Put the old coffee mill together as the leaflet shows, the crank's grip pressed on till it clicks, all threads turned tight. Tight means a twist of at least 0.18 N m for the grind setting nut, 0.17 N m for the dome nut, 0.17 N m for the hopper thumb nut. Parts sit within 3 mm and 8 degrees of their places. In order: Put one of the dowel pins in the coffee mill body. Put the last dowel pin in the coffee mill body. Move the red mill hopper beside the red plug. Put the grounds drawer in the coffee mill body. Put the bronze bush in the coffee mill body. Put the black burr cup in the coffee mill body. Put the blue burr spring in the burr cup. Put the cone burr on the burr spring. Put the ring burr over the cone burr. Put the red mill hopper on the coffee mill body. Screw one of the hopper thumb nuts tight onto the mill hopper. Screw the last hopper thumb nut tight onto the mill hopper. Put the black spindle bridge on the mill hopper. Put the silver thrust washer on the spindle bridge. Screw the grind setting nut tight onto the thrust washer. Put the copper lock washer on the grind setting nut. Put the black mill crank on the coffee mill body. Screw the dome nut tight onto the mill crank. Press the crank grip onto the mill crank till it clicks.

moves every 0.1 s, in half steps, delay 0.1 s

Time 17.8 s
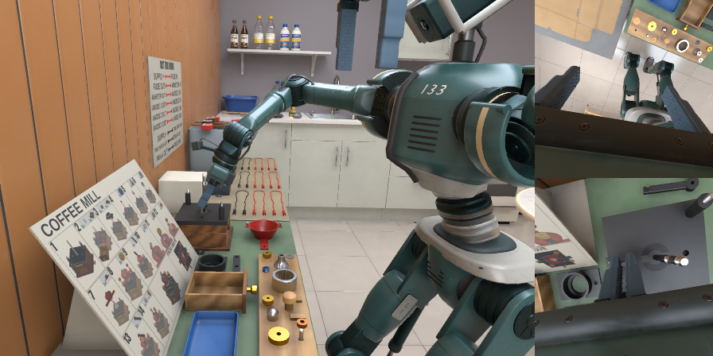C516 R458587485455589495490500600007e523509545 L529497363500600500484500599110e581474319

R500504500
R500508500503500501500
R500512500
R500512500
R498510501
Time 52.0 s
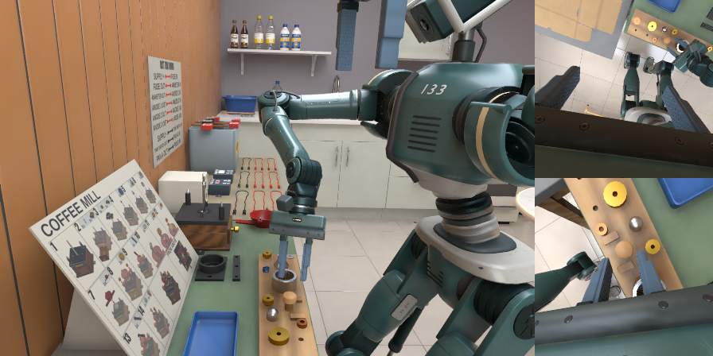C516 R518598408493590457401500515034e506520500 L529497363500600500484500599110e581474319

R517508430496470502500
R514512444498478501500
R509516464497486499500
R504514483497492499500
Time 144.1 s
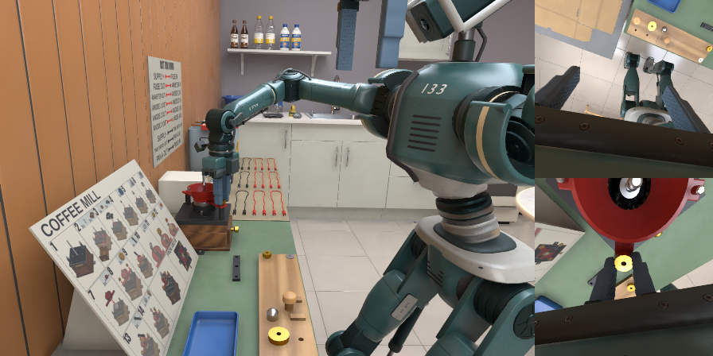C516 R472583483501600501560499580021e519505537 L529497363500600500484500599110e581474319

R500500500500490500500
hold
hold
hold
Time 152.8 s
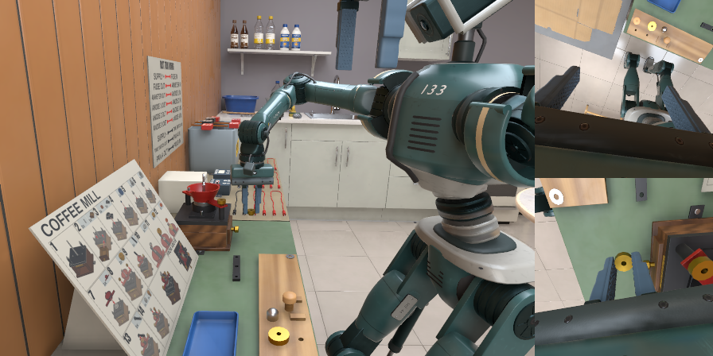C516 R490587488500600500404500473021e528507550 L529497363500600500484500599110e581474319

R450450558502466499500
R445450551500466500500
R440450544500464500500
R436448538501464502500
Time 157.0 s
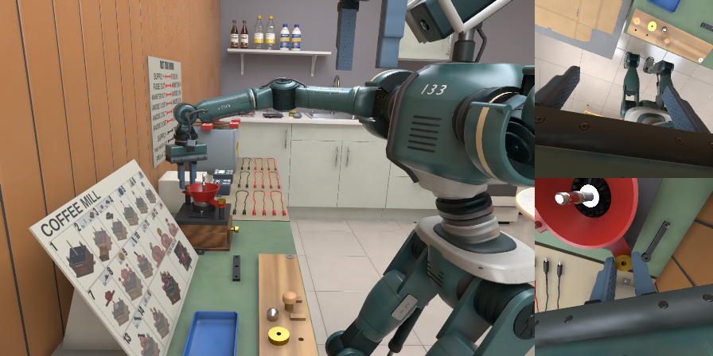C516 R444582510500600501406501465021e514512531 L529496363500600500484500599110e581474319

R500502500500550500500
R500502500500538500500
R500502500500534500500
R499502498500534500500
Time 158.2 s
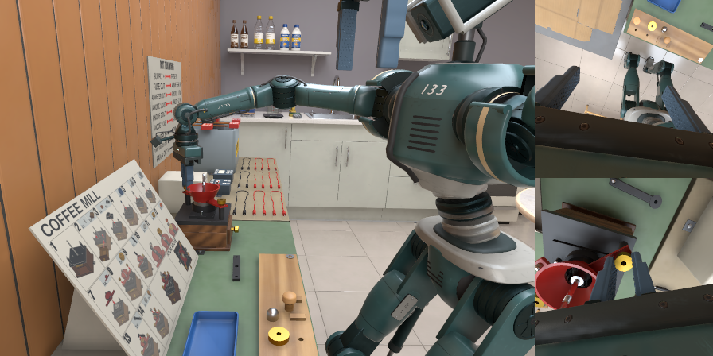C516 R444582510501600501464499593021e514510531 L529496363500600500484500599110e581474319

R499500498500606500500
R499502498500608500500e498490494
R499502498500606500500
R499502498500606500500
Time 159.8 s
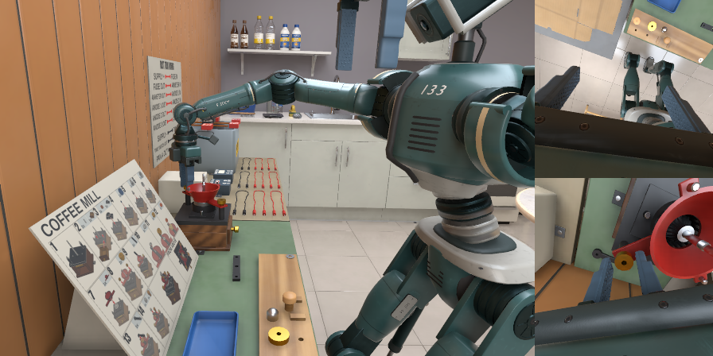C516 R443582510500600501559501419031e513506529 L529497363500600500484500599110e581474319

R500500500500492500500
R502502499500456500500
R502502499500416500500
R500500500500396500500
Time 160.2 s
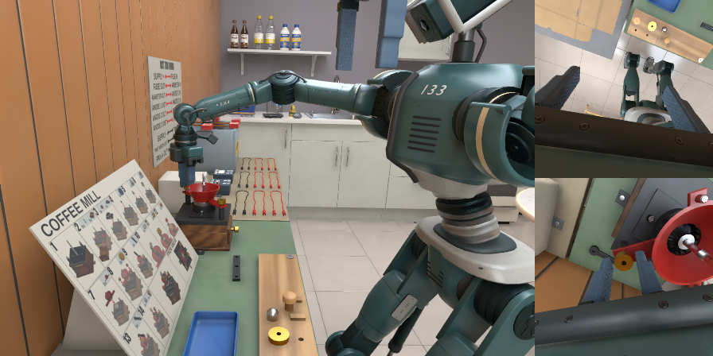C516 R443582510500600501582500442031e514507529 L529497363500600500484500599110e581474319

R501500502500394500500
R501500502502394499500
R500500500500394500500
R500500500500394500500
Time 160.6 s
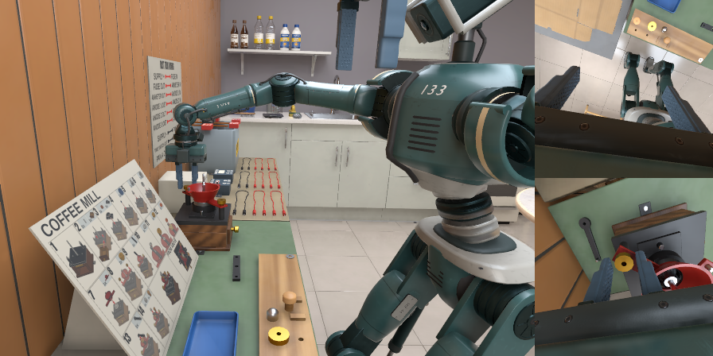C516 R444582510500600501598499518031e514509530 L529497363500600500484500599110e581474319

R500500500500394500500
R500500500500394500500
R500500500500396500500
R500500500500394500500
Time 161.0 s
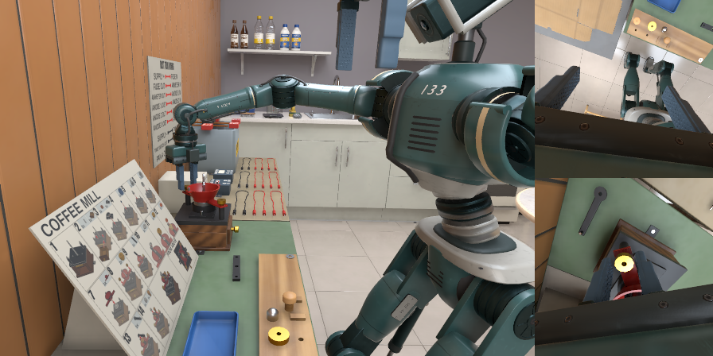C516 R444582510500600501547499588031e514510531 L529497363500600500484500599110e581474319

R500500500500394500500
R500500500500394500500e500498500
R500502500500394500500
R499500498500394500500
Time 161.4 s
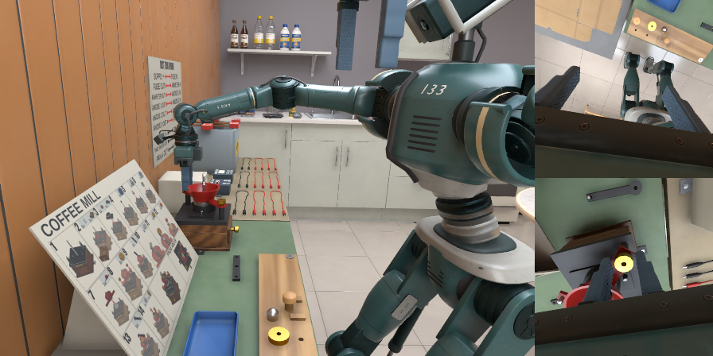C516 R444582510500600501469499595031e514511531 L529496363500600500484500599110e581474319

R500500500500394500500
R501500502500394500500
R500500500500394500500
R500500500500394500500
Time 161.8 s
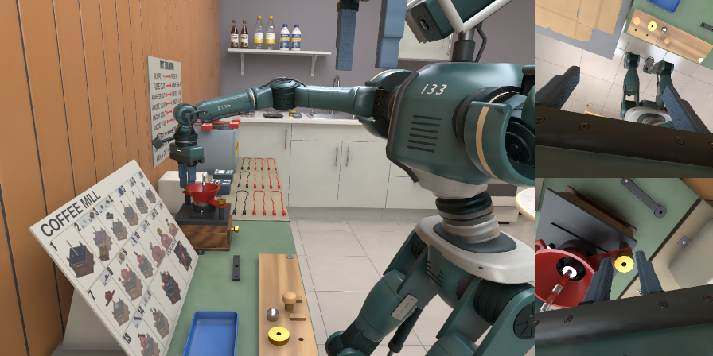C516 R444582510500600501410500544031e514512532 L529497363500600500484500599110e581474319

R500500500500394500500
R500500500499392498500
R500500500499394498500
R500500500500394500500e499496498
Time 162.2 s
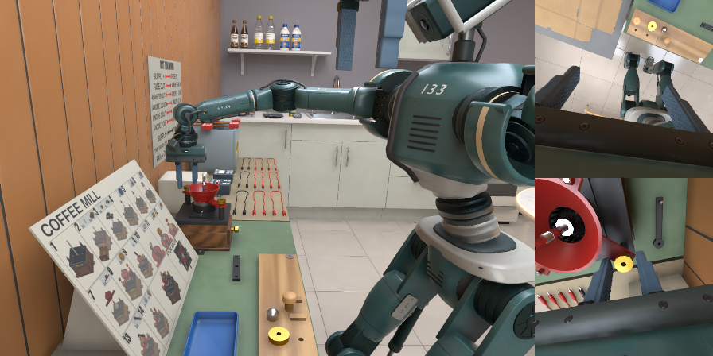C516 R444582510501600501403501475031e514513532 L529497363500600500484500599110e581474319

R500500500500394500500
R500500500500394500500
R500502500500394500500
R501500502500394500500
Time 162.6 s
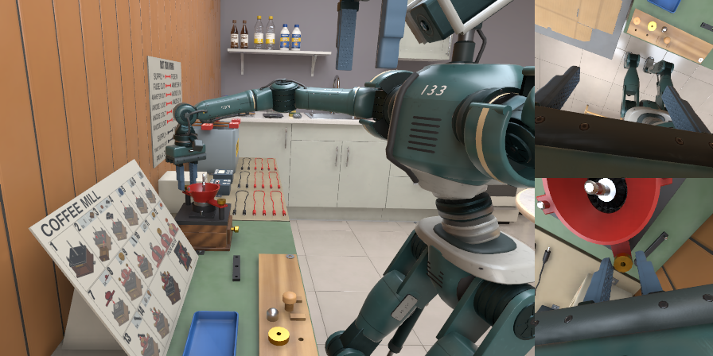C516 R444582510500600501450501413031e514513532 L529496363500600500484500599110e581474319

R500500500500402500500
R500500500500438500500
hold
hold
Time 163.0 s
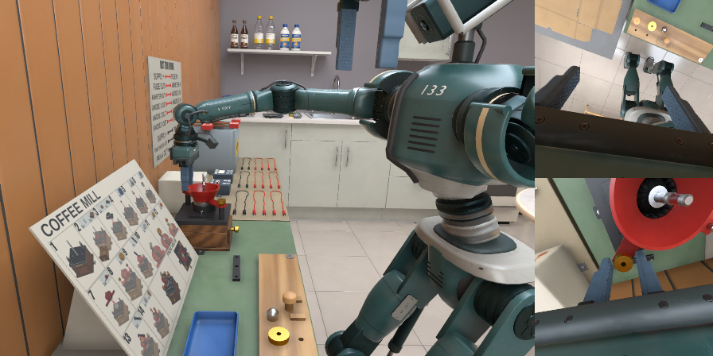C516 R444582510500600501496501400031e515514532 L529497363500600500484500599110e581474319

R500500500500500500469
hold
hold
hold
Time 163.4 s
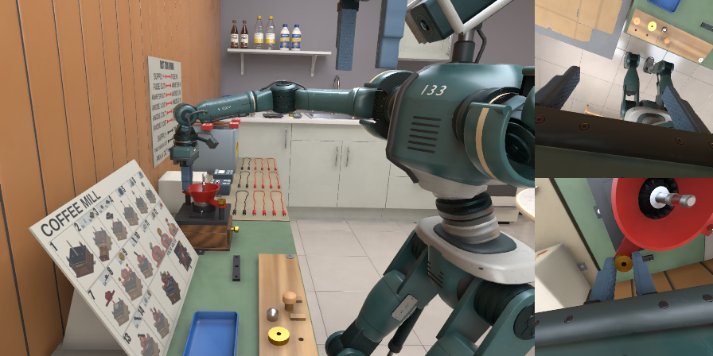C516 R444582510500600501496501400022e515514532 L529497363500600500484500599110e581474319

hold
hold
R499500498500546500500
R499500498500590500500
R499500498500604500500
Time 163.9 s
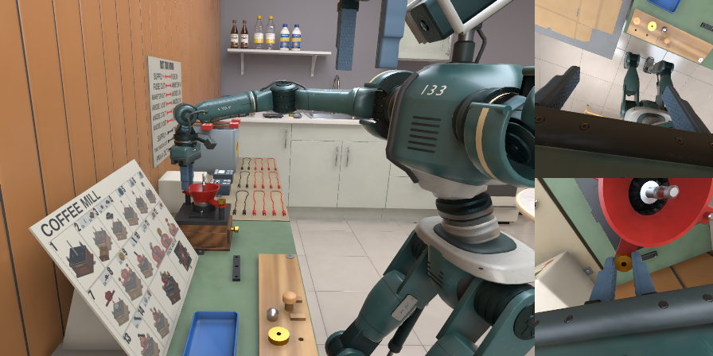C516 R444582510501600501454501411021e514514532 L529496363500600500484500599110e581474319

R499500498500606500500e498492496
R500500500500606500500
R500500500500606500500
R499500498500604500500
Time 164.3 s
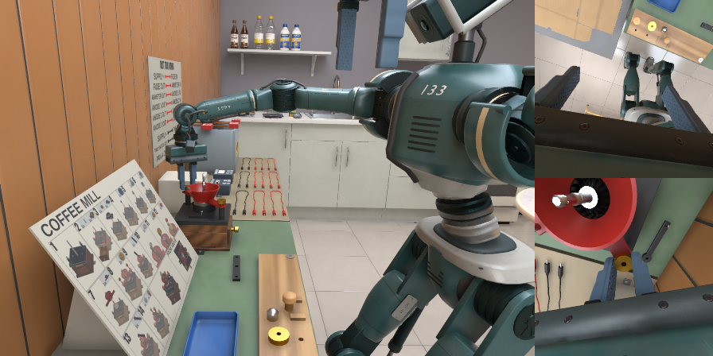C516 R444582510501600501408501462021e514513532 L529496363500600500484500599110e581474319

R499500498500606500500
R499500498500606500500
R499500498500606500500
R499500498500606500500e501488497
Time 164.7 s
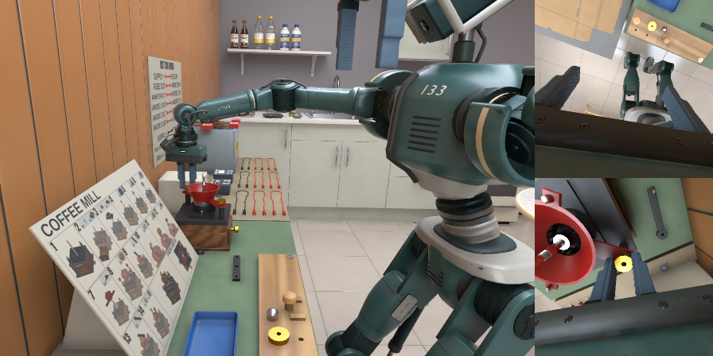C516 R444582510501600501408500539021e514513532 L529496363500600500484500599110e581474319

R499500498500606500500
R499500498500606500500
R499500498500606500500
R499500498500606500500
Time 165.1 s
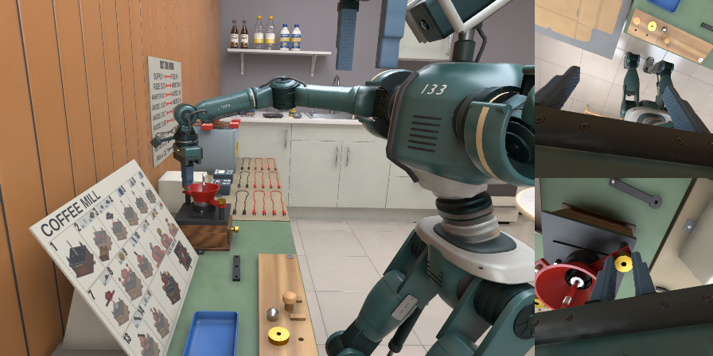C516 R444582510500600501465499594021e514511531 L529497363500600500484500599110e581474319

R499500498500604500500
R499500498500606500500
R499500498500606500500
R499500498500606500500
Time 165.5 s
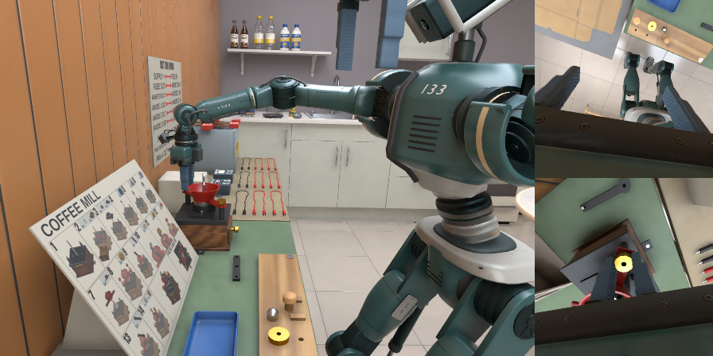C516 R444582510500600501551499586021e514510531 L529496363500600500484500599110e581474319

R499500498500606500500
R499500498500606500500e498490494
R499500498500606500500
R499500498500606500500
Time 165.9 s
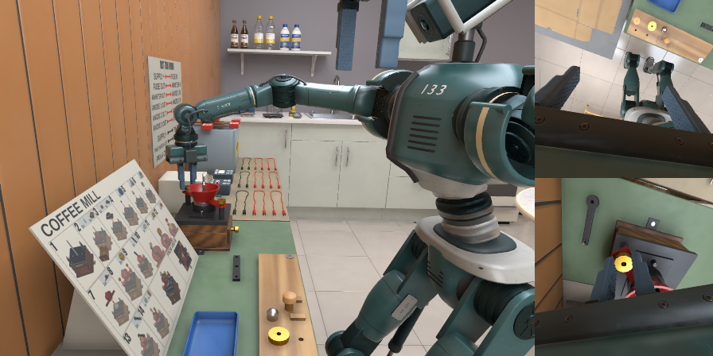C516 R444582510500600501597500523021e514509530 L529497363500600500484500599110e581474319

R500500500500600500500
R500500500500576500500
R499500498500550500500
R499500498500538500500
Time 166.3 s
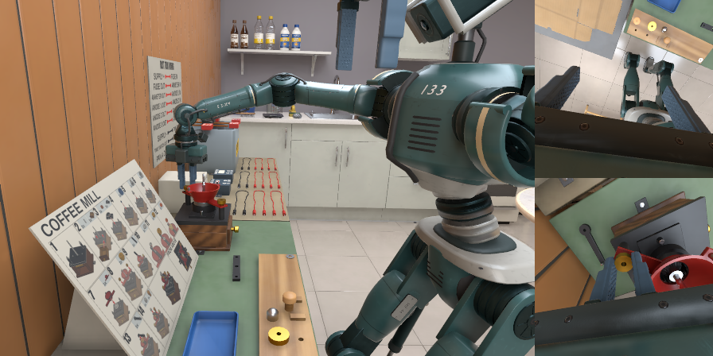C516 R444582510500600501596500472021e514508530 L529496363500600500484500599110e581474319

R499500498500536500500
R500500500500534500500
R500500500500538500500
R499500498500564500500
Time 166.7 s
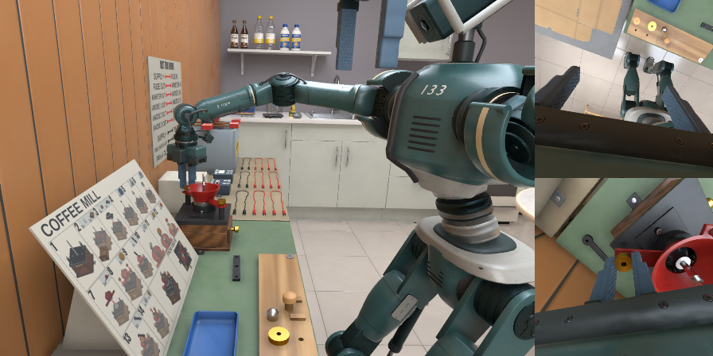C516 R444582510500600501583500444021e514508530 L529496363500600500484500599110e581474319

R499500498500584500510
R499500498500560500500
hold
R501500502500504500500
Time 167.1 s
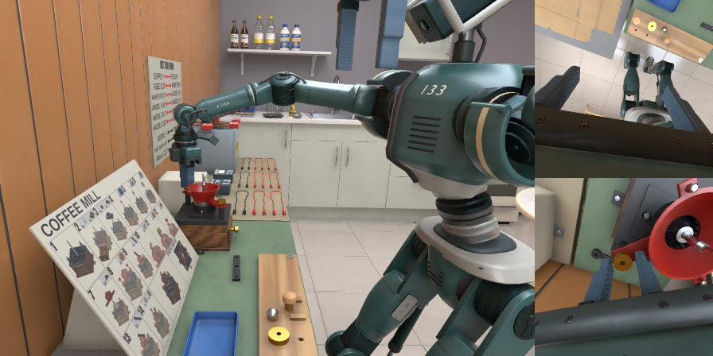C516 R443582510500600501559501419031e514507529 L529497363500600500484500599110e581474319

R501500502500494500500
R501500502500456500500
R501500502500414500500
R500502500500396500500e500500500
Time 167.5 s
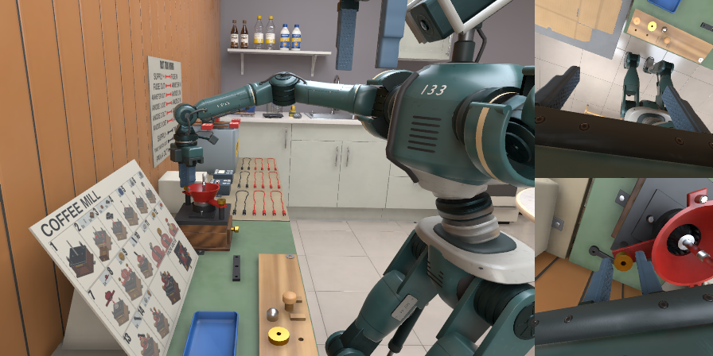C516 R444582510500600501582500443031e514508530 L529497363500600500484500599110e581474319

R500502500500396500500
R500498500500394500500
R501500502502394499500
R498500501500394500500
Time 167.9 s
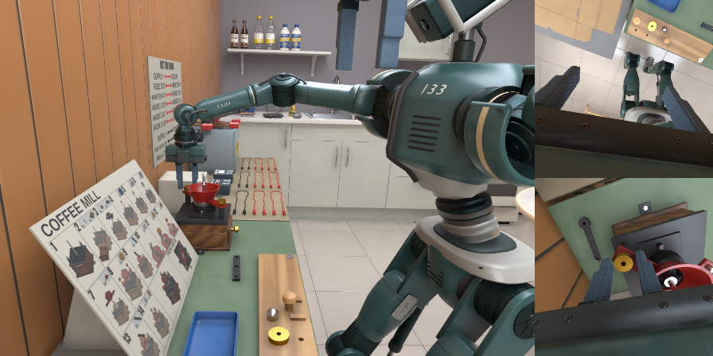C516 R444582510500600501598499518031e514509530 L529497363500600500484500599110e581474319

R499500498500394500500
R500500500500394500500
R500500500500394500500
R500500500500394500500
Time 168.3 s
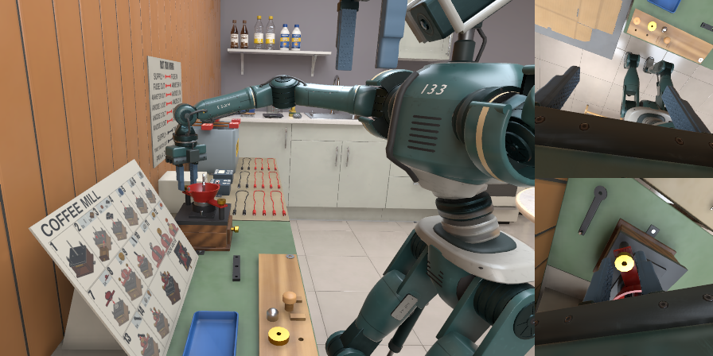C516 R444582510500600501547499588031e514510531 L529497363500600500484500599110e581474319

R500500500500396500500
R500500500500394500500e500500500
R500500500500394500500
R499500498500394500500
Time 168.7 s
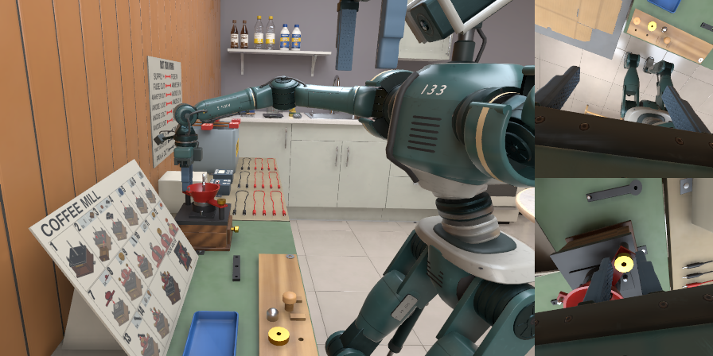C516 R444582510500600501469499595031e514511531 L529497363500600500484500599110e581474319

R500502500500394500500
R501500502500396500500
R500500500500396500500
R500500500500394500500
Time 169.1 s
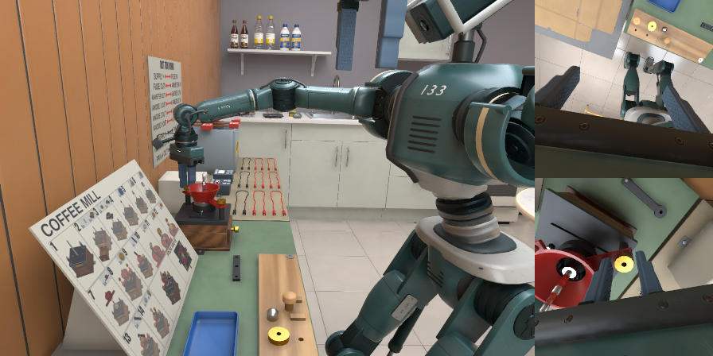C516 R444582510500600501415500553031e514512532 L529496363500600500484500599110e581474319

R500500500500392500500
R500500500499394498500e501498497
R500500500499394498500
R500500500500394500500
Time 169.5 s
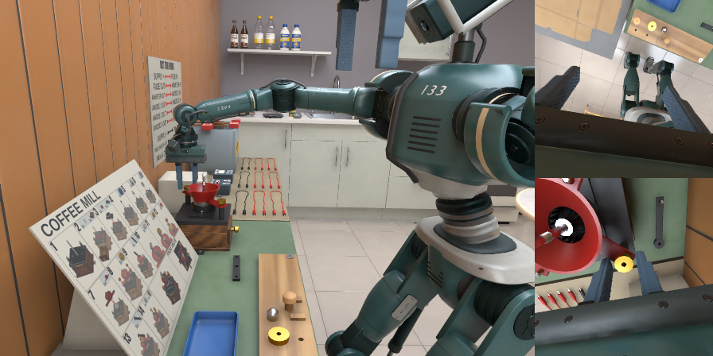C516 R444582510501600501403501475031e514513531 L529497363500600500484500599110e581474320

R500500500500394500500
R500500500500396500500
R500500500500396500500
R500500500500394500500
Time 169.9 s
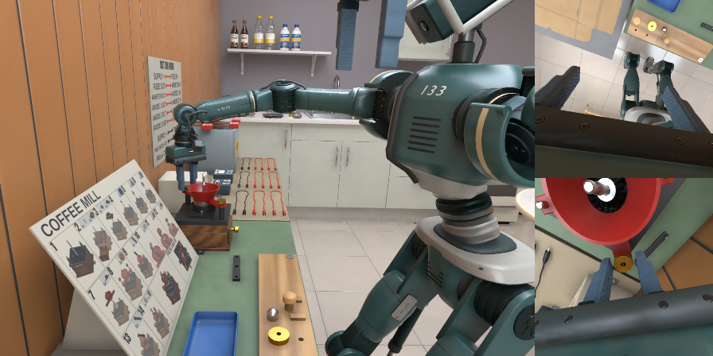C516 R444583510501600501450501413031e514514532 L529497363500600500484500599110e581474320

R500500500500400500500
R500500500500438500500
R500500500500480500500
hold
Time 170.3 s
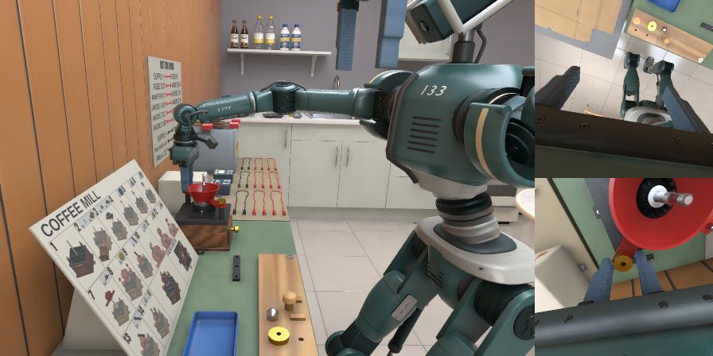C516 R444582510500600501495501400031e515515532 L529497363500600500484500599110e581474320

R500500500500500500469
hold
hold
hold
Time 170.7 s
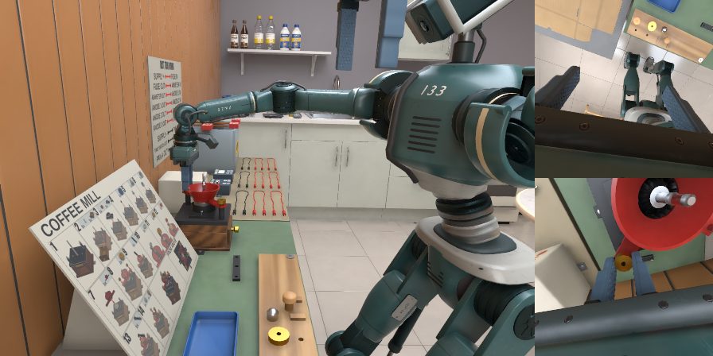C516 R444582510500600501495501400021e515515532 L529497363500600500484500599110e581474320

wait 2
R500500500500544500500e499494498
R500500500500590500500
R499500498500604500500
R499500498500604500500
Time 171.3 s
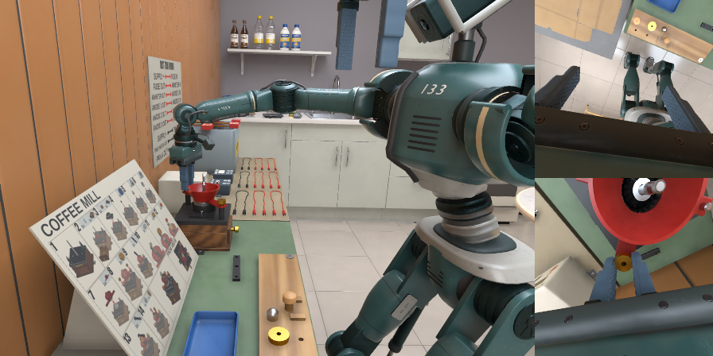C516 R444582510501600501446501416021e514514532 L529496363500600500484500599110e581474319

R499500498500606500500
R499500498500606500500e498492496
R499500498500606500500
R499500498500606500500
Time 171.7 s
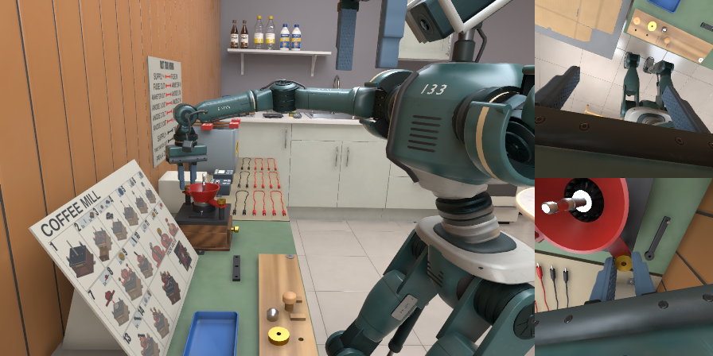C516 R444582510501600501402501480021e514513531 L529496363500600500484500599110e581474319

R499500498500606500500
R499500498500606500500
R499500498500606500500
R499500498500606500500
